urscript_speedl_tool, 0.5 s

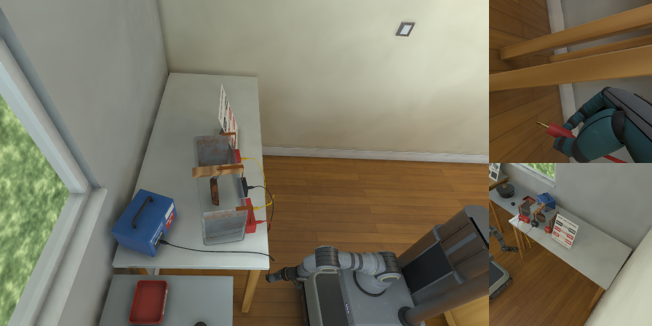R 234 1529 520, -20 87 45, -94 -4 -35, 2, tips 13 30 104, 13 50 105, 5 38 52. Base. Camera 1906, 5 76 65, 100 -7 0

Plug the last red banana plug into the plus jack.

speedl(in_tool([0.004, -0.021, -0.090, 0.10, 0.47, 0.50]), a=5)
rq_move(255)
set_thumb([0.000, 0.000, 0.000])
set_index([0.000, 0.000, 0.000])
set_middle([0.000, 0.000, 0.000])
set_base([0.000, 0.000, 0.000])
